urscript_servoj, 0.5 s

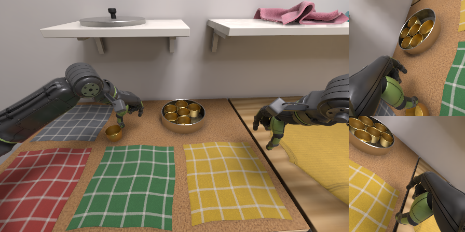R joints 72 75 -47 132 -107 90 -128, 403 -289 903, 1 0 -100, 100 0 1, 42, tips 15 7 124, 15 86 126, 6 44 74, -10 40 66, -22 40 59. L joints 81 42 -63 104 69 -78 13, 530 132 883, 12 12 -99, -74 67 -1, 42, tips 15 -8 124, 15 -86 126, 6 -43 74, -10 -41 66, -22 -39 59. Torso joints 240. Base. Head -3 38. Camera 107 -5 1222, 79 -4 -62, -5 -100 0
servoj([1.2587, 1.3008, -0.8133, 2.2968, -1.8614, 1.5786, -2.2364]) # right
rq_move(143) # right
set_thumb([0.015, 0.007, 0.124]) # right
set_index([0.015, 0.086, 0.126]) # right
set_middle([0.006, 0.044, 0.074]) # right
set_ring([-0.010, 0.040, 0.066]) # right
set_little([-0.022, 0.040, 0.059]) # right
servoj([1.4189, 0.7291, -1.1062, 1.8174, 1.2129, -1.3608, 0.2297]) # left
rq_move(143) # left
set_thumb([0.015, -0.008, 0.124]) # left
set_index([0.015, -0.086, 0.126]) # left
set_middle([0.006, -0.043, 0.074]) # left
set_ring([-0.010, -0.041, 0.066]) # left
set_little([-0.022, -0.039, 0.059]) # left
set_torso([0.240])
set_base([0.000, 0.000, 0.0000])
set_head([-0.0518, 0.6631])

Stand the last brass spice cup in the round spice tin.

servoj([1.2624, 1.2981, -0.8120, 2.2950, -1.8592, 1.5834, -2.2372]) # right
set_index([0.014, 0.087, 0.126]) # right
set_little([-0.021, 0.040, 0.059]) # right
servoj([1.3870, 0.9047, -1.1026, 1.8699, 1.2656, -1.3073, 0.1601]) # left
rq_move(142) # left
set_thumb([0.015, -0.007, 0.124]) # left
set_middle([0.006, -0.044, 0.073]) # left
set_torso([0.239])
